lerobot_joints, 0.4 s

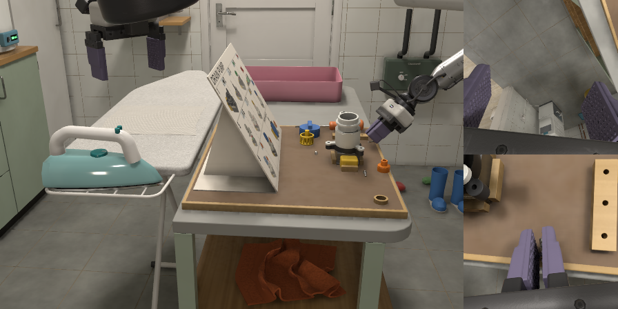R joints 20 58 -73 97 -110 9 -30, 367 -262 52, 40 58 -71, 83 -56 1, 8. L joints -6 78 2 121 77 -93 30, 359 466 351, 0 0 -100, 0 -100 0, 94. Torso joints 599. Base. Camera -378 854 523, 72 -59 -38, -64 -77 -1
{"right_j1.pos": 19.7, "right_j2.pos": 58.0, "right_j3.pos": -73.4, "right_j4.pos": 97.1, "right_j5.pos": -110.4, "right_j6.pos": 9.4, "right_j7.pos": -30.4, "right_grip.pos": 8, "left_j1.pos": -6.5, "left_j2.pos": 77.8, "left_j3.pos": 2.3, "left_j4.pos": 120.9, "left_j5.pos": 77.5, "left_j6.pos": -92.5, "left_j7.pos": 29.7, "left_grip.pos": 100, "t1.pos": 599.2, "forward.pos": 0.0, "left.pos": 0.0, "turn_left.pos": 0.0}

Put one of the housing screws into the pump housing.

{"right_j1.pos": 34.0, "right_j2.pos": 57.7, "right_j3.pos": -83.3, "right_j4.pos": 97.5, "right_j5.pos": -93.5, "right_j6.pos": 30.0, "right_j7.pos": -59.8, "right_grip.pos": 0, "left_j1.pos": -6.5, "left_j2.pos": 77.8, "left_j3.pos": 2.2, "left_j4.pos": 120.8, "left_j5.pos": 77.3, "left_j6.pos": -92.5, "left_j7.pos": 29.7, "left_grip.pos": 100, "t1.pos": 600.1, "forward.pos": -0.1, "left.pos": 0.0, "turn_left.pos": 0.0}
